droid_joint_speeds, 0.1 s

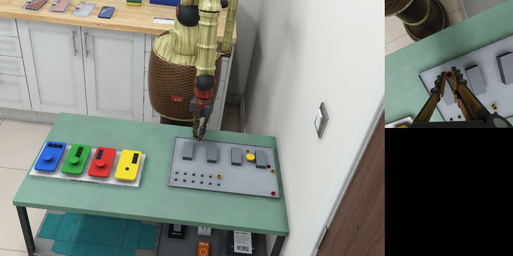R joints -19 15 48 104 1 12 33, 423 135 59, 0 0 -100, 27 96 0, 15. Torso joints 300. Base. Camera 1852 208 1220, -78 -6 -62, -14 99 9

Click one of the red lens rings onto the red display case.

[0.47, -0.03, -0.11, -0.05, -0.11, 0.20, -0.52, 1.00, 0.000, 0.000, 0.000, 0.00]
